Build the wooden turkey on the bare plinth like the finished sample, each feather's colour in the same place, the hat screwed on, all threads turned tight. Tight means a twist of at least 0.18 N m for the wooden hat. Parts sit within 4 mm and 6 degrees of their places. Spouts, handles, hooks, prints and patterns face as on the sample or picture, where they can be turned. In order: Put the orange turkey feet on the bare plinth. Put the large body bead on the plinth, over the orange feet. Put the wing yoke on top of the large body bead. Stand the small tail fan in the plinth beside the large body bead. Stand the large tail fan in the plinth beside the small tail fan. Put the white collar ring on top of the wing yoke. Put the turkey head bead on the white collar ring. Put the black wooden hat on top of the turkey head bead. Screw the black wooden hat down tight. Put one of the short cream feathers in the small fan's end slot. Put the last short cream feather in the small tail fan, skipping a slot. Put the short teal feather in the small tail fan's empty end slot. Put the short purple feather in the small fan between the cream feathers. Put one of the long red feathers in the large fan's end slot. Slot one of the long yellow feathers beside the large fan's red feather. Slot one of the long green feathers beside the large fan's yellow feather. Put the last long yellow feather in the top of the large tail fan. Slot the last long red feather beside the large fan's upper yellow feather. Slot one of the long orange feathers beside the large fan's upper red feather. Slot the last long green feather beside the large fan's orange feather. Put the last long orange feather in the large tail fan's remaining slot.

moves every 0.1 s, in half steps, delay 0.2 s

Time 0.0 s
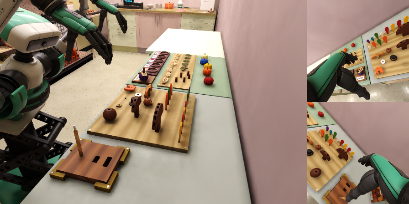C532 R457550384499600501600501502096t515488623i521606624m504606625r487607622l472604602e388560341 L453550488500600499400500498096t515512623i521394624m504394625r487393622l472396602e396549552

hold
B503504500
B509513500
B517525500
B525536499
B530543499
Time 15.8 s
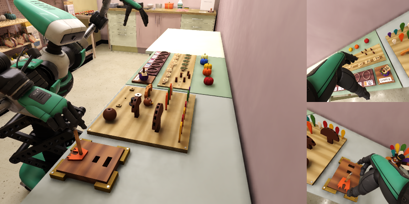C532 R441590359507596526596501471073t515495625i520599626m504566617r490541566l478540559e356604359 L477550534500600499400500498096t515512623i521394624m504394625r487393622l472396602e413555588

Ri501504499m500511499
Rm500504500
R503500510502496498500t500505501i500495500m500493500
R508500531504492498500t500511501i500488501m500488500
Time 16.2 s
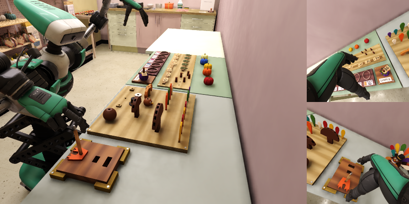C532 R441590359507596526596501471096t515488623i524605625m506606625r490541566l478540559e356604359 L477550534500600499400500498096t515512623i521394624m504394625r487393622l472396602e413555588

R514500551506488500500t500513501i500486501m500488500
R521502568506484500500t500510500i500493500m500494500e518498495
R522508574508482501500t500505501i500498500
R522516574508482499500t500502500i500499500m500498500
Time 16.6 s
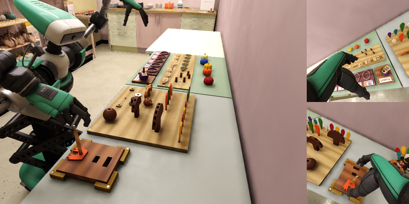C532 R443590367506595529597501477078t515500624i524592626m506594625r490541566l478540559e357603359 L477550534500600499400500498096t515512623i521394624m504394625r487393622l472396602e413555588

R522524572508482499500t500502500i500499500m500499500
R522528572510480499500t500508500i500497500m500497500r500500499l501500499
R520530572510480499500t499500500i500499500r500499500l501499500
R520530570510482499500t500502500i500499500e512500499
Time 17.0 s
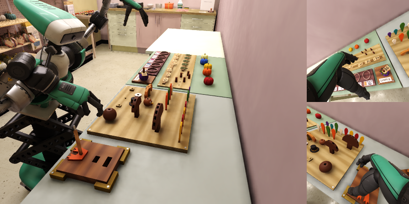C532 R448594383502594535600502491072t515504625i524591626m506592625r490541566l478540559e359603358 L477550534500600499400500498096t515512623i521394624m504394625r487393622l472396602e413554588

R522530570508482501500t500507500i500496500m500495500r500500499l500500499e516500495
R522530570508482499500t500501500i500499500m500499500r500501500l500501500e516496495
R522532572508482499500t500506500i500496500m500496500r500501499l500500499 Le498498500
R520530572510482499500t500495500i500501500m500501500r500500501l500500501
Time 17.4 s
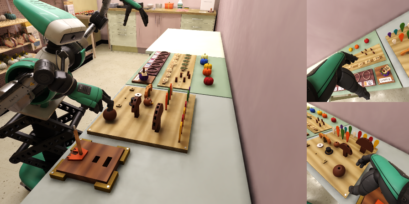C532 R453601398496591541600502505063t515510625i524587626m506588625r490540565l479539559e361602358 L477550534500600499400500498096t515512623i521394624m504394625r487393622l472396602e413554589

R519528564508484499500
R514530549506486500500
R511526533504490498500
R505522516
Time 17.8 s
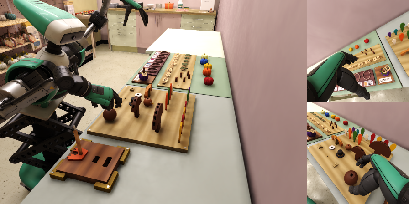C532 R457607413491589545598501518066t515507625i524588626m506588625r490540566l479539559e365600356 L477550534500600499400500498096t515512623i521394624m504394625r487393622l472396602e412554589

R500512504
hold
hold
R500500500
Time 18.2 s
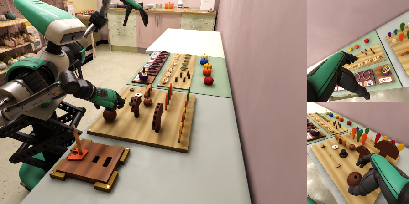C532 R458611416490588546598500521067t515506625i524588626m506588625r490540566l479539560e366599356 L477550534500600499400500498096t515512623i521394624m504394625r487393622l472396602e412554589

hold
R500508500
R500520498e498510504
R500532498
R500538500
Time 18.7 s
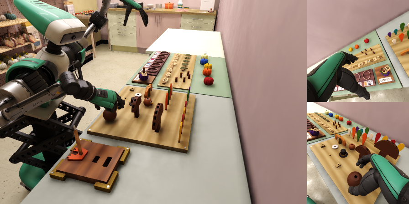C532 R458612416490588546598500521068t515506625i524588626m506588625r490540566l479539560e366599356 L477550534500600499400500498096t515512623i521394624m504394625r487393622l472396602e412554589

R500536500t500504500i500495500m500494500
R500522500t500509500i500490500m500489500
R500510500t500510500i500489500m500488500
Rt500509500i500490500m500493500
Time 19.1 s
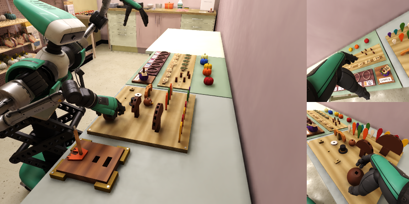C532 R458620416490588546598500521063t515507625i524585626m506585625r490540566l479539560e364601357 L477550534500600499400500498096t515512623i521394624m504394625r487393622l472396602e412554589

Rt500499500i500500499m500500499
R500502500t500506499i500498499m500498499r500500499l500500499
Rt500513498i499495499m500495498r500500497l500500497
Rt500518498i499492500m500492499l501500497
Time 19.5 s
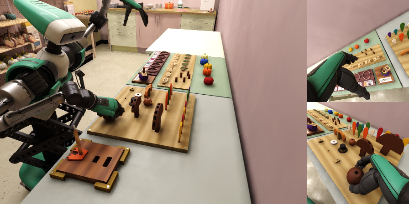C532 R458621416490588546598500521053t515511625i524579625m506579625r490540566l479539560e364601357 L477550534500600499400500498096t515512623i521394624m504394625r487393622l472396602e412554589

Rt500516498r500500497
Rt501518498i499490499m500490499r500500497l501501498
R500496500m500490498l500500498
R498488500r500500497l500500498
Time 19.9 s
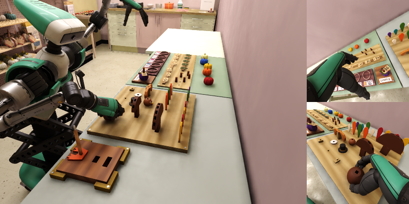C532 R458621416490588546598500521051t515513624i524578626m506579625r491540562l479539557e363601357 L477550534500600499400500498096t515512623i521394624m504394625r487393622l472396602e412554589

R497474492r499500497l500500498
R494460479500502502500
R489452457502506502500r500501498l500501498
R482452430500508500500e481516507
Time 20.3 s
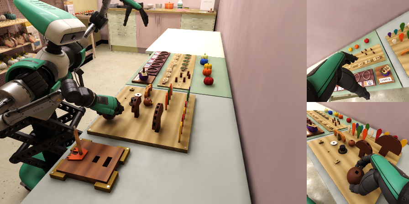C532 R457617415490588546598500521050t515513625i524578625m506578625r490540559l479540554e364601357 L477550534500600499400500498096t515512623i521394624m504394625r487393622l472396602e412554589

R477452412500510500500
R475448406500510500500r499501499l500501499
R475440408500510500500
R477432412500508500500
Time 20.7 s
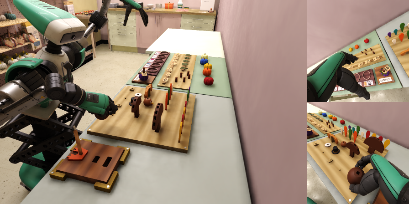C532 R454607399493588547599500514050t515513625i524577625m506578625r491541558l479541552e360603358 L477550534500600499400500498096t515512623i521394624m504394625r487393622l472396602e412554589

R478428418500508500500r500501499e516496495
R480426420500508500500e527490492
R479432416498508502500e525484492
R477446412498508502500e521484494
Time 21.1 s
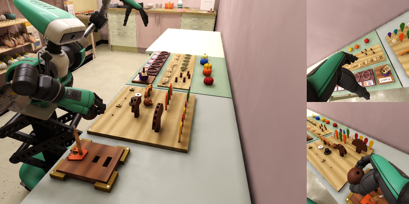C532 R449593381497588548600500507050t515513625i524577625m506578625r490542557l478542552e360603358 L477550534500600499400500498096t515512623i521394624m504394625r487393622l472396602e412554589

R480466422498508500500e516488495
R487486443
R493502467500502500500
R497512488
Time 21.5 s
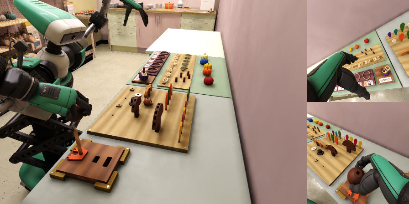C532 R445583364499588548600500501050t515513625i524577625m506578625r490542556l478542551e364600357 L477550534500600499400500498096t515512623i521394624m504394625r487393622l472396602e412554589

R498512498
hold
hold
R500500500
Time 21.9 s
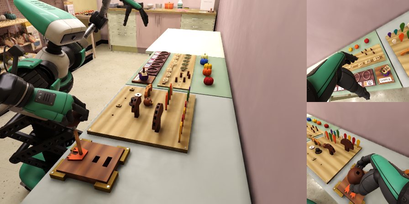C532 R444585361500588548600500501050t515513625i524577625m506578625r490542556l478542551e364601357 L477550534500600499400500498096t515512623i521394624m504394625r487393622l472396602e413554588

hold
R500500502494500500500
R502502504486498499500
R502506506484498497500
R500508506488500497500
R500510502494500500500
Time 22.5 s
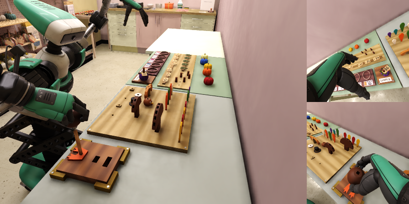C532 R445586361500590543600500502050t515513625i524577625m506578625r490542556l478542551e363600357 L477550534500600499400500498096t515512623i521394624m504394625r487393622l472396602e413554588

R500510500
R500510500
R500510500
R500510500
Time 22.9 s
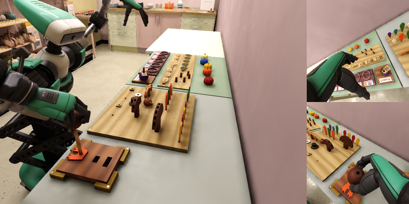C532 R445588362500592538600499502050t515513625i524577625m506578625r490542556l478542551e362601357 L477550534500600499400500498096t515512623i521394624m504394625r487393622l472396602e413554588

R498510500
R498510500
R500508500
R500506500
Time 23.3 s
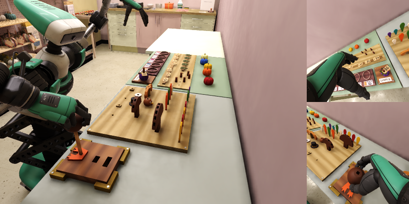C532 R445590362500592538600499502050t515513625i524577625m506578625r490542556l478542551e361602358 L477550534500600499400500498096t515512623i521394624m504394625r487393622l472396602e413554588

hold
hold
hold
R500516500
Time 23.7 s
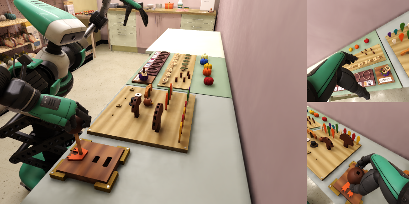C532 R445592362500592538600499502050t515513625i524577625m506578625r490542556l478542551e360603358 L477550534500600499400500498096t515512623i521394624m504394625r487393622l472396602e413554588

R500534500
R498548500e477522510
R500554500498500500500e475526512
R500558500e475522512
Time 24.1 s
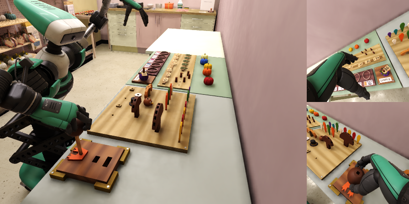C532 R445595362500592538600499502050t515513625i524577625m506578625r490542556l478542551e358604359 L477550534500600499400500498096t515512623i521394624m504394625r487393622l472396602e413554588

R498558500
R500556500
R500548500498498498500
R498536500
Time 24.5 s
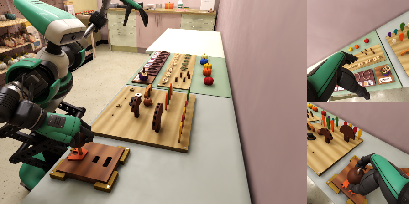C532 R444608362500593538600499502050t516513625i524577625m506578625r490542556l478542551e353608361 L477550534500600499400500498096t515512623i521394624m504394625r487393622l472396602e413554588

R498524502500500500500t501514498i500494499m499493498
R500512500t500505500i500498500m500498500
Rt500499500i500501500m500501500
Rt500499500i500501500
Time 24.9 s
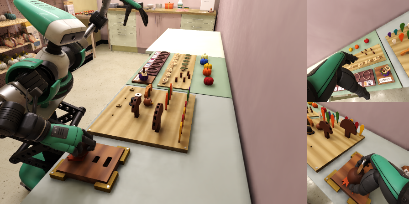C532 R444616362500593537600498503050t516513625i524577625m506578625r490542556l478542551e349610363 L477550534500600499400500498096t515512623i521394624m504394625r487393622l472396602e413554588

Rt500498500i500502500m500502500
Rt500498500i500502500m500502500
Rt500495500i500507500m500506500r500499501l500499501
Rm500506500r500499504l500498504
Rt499498500l500499503
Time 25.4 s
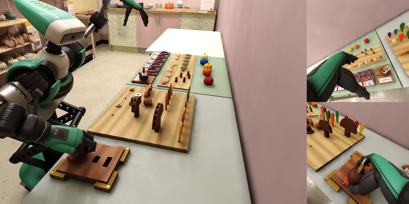C532 R444617362500593537600499503056t516509625i524580625m506581625r490542556l478542552e349610363 L477550534500600499400500498096t515512623i521394624m504394625r487393622l472396602e413554588

Rr500499507l501498503
Rl501499504
Rt500501500r500499505l501499504
Rr500500502l500501503
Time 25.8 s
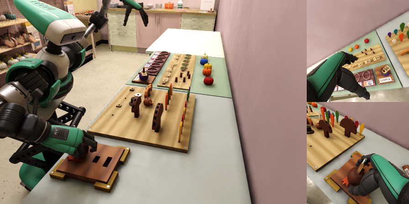C532 R444617362500593537600499503065t515506625i524586625m506586625r490540562l478539555e349610363 L477550534500600499400500498096t515512623i521394624m504394625r487393622l472396602e413554588

R500496502r500500501l500500502
R500494500
R500484500
R500470500e510498495
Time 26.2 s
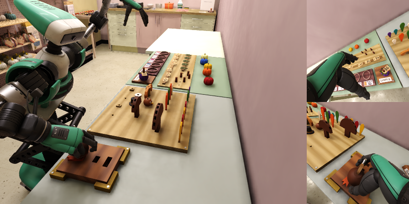C532 R444616362500593537600499503064t515507625i524586625m506586625r490540566l478539559e349610363 L477550534500600499400500498096t515512623i521394624m504394625r487393622l472396602e413554588

R500448502e521492490
R500426502e533486485
R500414504
R503412512498502500500t500502500i500497500m500497500
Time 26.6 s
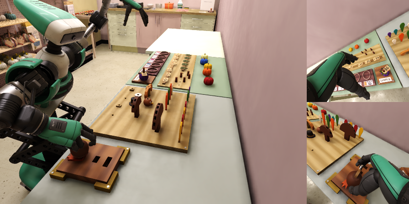C532 R445608362500593537600498503064t515507625i524586625m506586625r490540566l478539560e352609362 L477550534500600499400500498096t515512623i521394624m504394625r487393622l472396602e412554589

R513430541492506501500t500507500i500492500m500492500
R522452570488510503500t500511500i500488500m500488500
R531482591486510503500t500511500i500488500m500488500
R536504601484512503500t500510500i500488500m500488500
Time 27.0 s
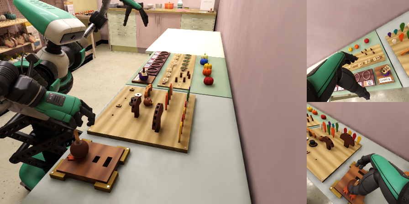C532 R447592368501594534600499500055t515511625i524581625m506581625r490540566l478539560e359603358 L477550534500600499400500498096t515512623i521394624m504394625r487393622l472396602e412554589

R540514606486512503500t500510500i500495500m500495500e537478489
R540514606486510501500t500505500i500495500m500495500e553474490
R542512604488510501500t500503499i499497499m500497499l500500499
R546508604488510501500t500502500i500498500m500497500l501500500
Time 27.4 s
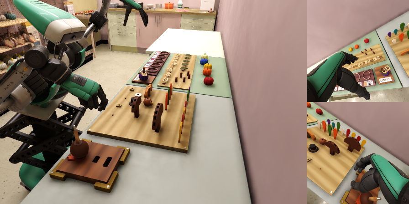C532 R454592389501597523600501492030t515524625i524569626m506569626r490540566l478539560e366598356 L477550534500600499400500498096t515512623i521394624m504394625r487393622l472396602e412554589

R548506604490508501500t500504499i500498499m500498499
R550502602490508501500t501510498i500496499m500496499r500501498l500501498
R552498600490508501500t500501500i499500500m500499500r500500501l500501500e610446525
R552496598492508501500i500502501m500501501r500500501l500500501
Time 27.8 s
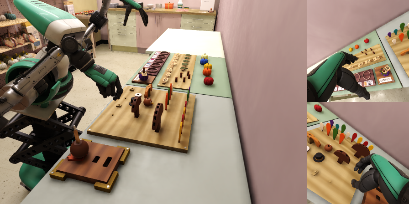C532 R464594411501599514599501485023t515527624i524565625m506566625r490540566l479539559e383589356 L477550534500600499400500498096t515512623i521394624m504394625r487393622l472396602e413554588

R552498596492508499500l500500501
R555508595492506501500
R557522589494504502500e589466561
R557536585494504500500
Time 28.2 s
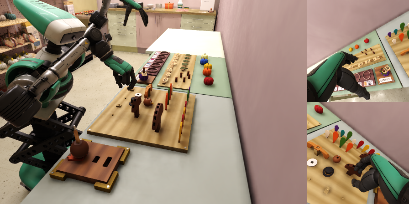C532 R476594431500600507598501480023t515528624i524566625m506566625r490540566l479539560e407578363 L477550534500600499400500498096t515512623i521394624m504394625r487393622l472396602e412554589

R558546583494504500500
R556548581496504500500
R549546570
R538540553498502498500
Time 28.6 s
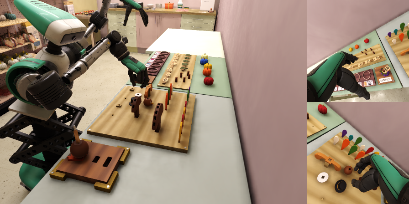C532 R488603450499600502597502477024t515527624i524566625m506566625r490540566l478539559e425573378 L477550534500600499400500498096t515512623i521394624m504394625r487393622l472396602e413554588

R522532530e522502528
R507522511e507500511
R500510500
hold
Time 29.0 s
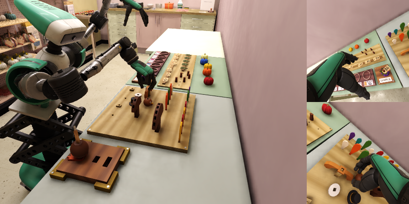C532 R495611459499600501597501475024t515527624i524566625m506566625r490540566l478539559e435573388 L477550534500600499400500498096t515512623i521394624m504394625r487393622l472396602e413554588

R500498500500500500500
R500498500
R500502500
R500514498
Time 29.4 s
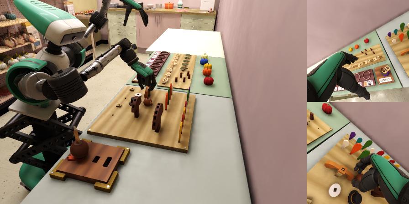C532 R495612459499600501597501475024t515527624i524566625m506566625r490540566l478539559e435573388 L477550534500600499400500498096t515512623i521394624m504394625r487393622l472396602e413554588

R500526500
R500532500
R498530500t500503500i500497500m500497500
R498518500t500506500i500495500m500495500
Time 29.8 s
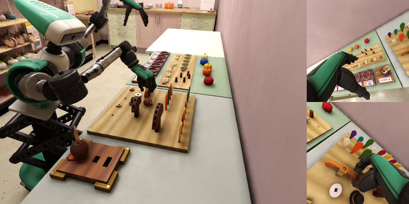C532 R495615459499600501597501475024t515527624i524566625m506566625r490540566l478539559e435575388 L477550534500600499400500498096t515512623i521394624m504394625r487393622l472396602e413554588

R498508500i500495500m500494500
R500502500t500505500i500494500m500494500
Rt500504500i500494500m500494500
Rt500504500i500494500m500494500
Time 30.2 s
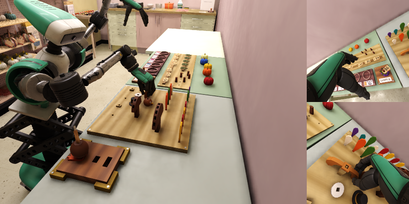C532 R495619459499600501597501475014t515533624i524562626m506561626r490540566l478539559e435577387 L477550534500600499400500498096t515512623i521394624m504394625r487393622l472396602e413554588

Rt500499500m500499500
Rt500507498i499497499m500497498r500500499
R500492500t501515495i499495497m499495496r500500497l501500498
R498478500t502520493i498493497m499492496
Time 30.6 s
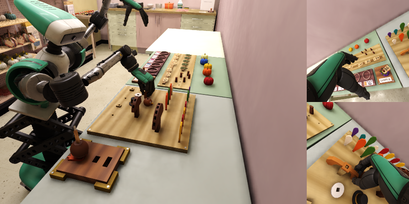C532 R495619459499600501597501475010t515532625i524557626m506557626r490540566l478539559e435577387 L477550534500600499400500498096t515512623i521394624m504394625r487393622l472396602e413554588

R496460496r500500497l501500497
R491440483t502517494i498491497r500500497e485474491
R484422469m500491496r500500497l501500498
R476410454r500500497l500500498
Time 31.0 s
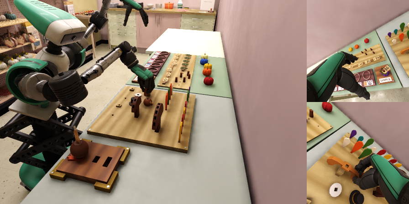C532 R494613459499600501597501475007t515536624i523558626m506557625r490540563l479539557e435575387 L477550534500600499400500498096t515512623i521394624m504394625r487393622l472396602e413554588

R470416443
R468436429r500500497l500500498
R463460415
R458478402t501517494r500501498l500501498e431516436
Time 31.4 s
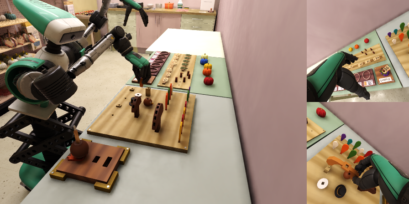C532 R489596448500600501597500475007t515535624i524557626m506557625r490540560l479540554e429570382 L477550534500600499400500498096t515512623i521394624m504394625r487393622l472396602e412554589

R454488398e421522435
R454490396
R454490396r499501499l500501499
R454490398
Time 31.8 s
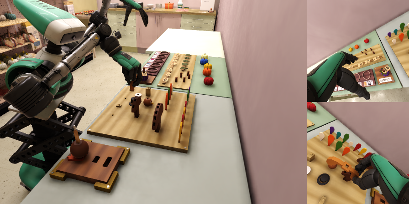C532 R480591427500600501597500475007t515535624i524557626m506557625r490541558l479540552e414573369 L477550534500600499400500498096t515512623i521394624m504394625r487393622l472396602e412554589

R454492398
R454492398r500501499l500501499
R456492396
R456490396
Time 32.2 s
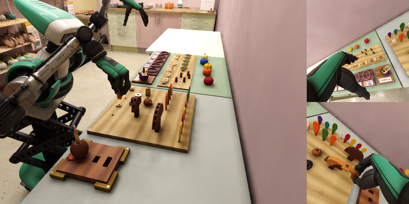C532 R471589405500600501597500475007t515535624i524557626m506557625r490541557l478541552e397582359 L477550534500600499400500498096t515512623i521394624m504394625r487393622l472396602e412554589

R454490396
R454492398
R454492398
R454492396e458528501
